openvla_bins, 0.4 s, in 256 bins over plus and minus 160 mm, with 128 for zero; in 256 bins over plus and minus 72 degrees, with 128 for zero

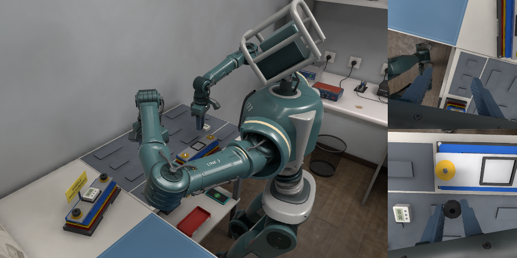R 30 -16 1397, -2 84 54, -42 48 -77, 27. L -134 93 967, -1 84 54, -79 -34 51, 63. Base. Camera 849, 2 -84 -54

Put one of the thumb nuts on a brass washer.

98 164 70 129 82 99 43 128 128 128 128 128 128 147 128 128 128
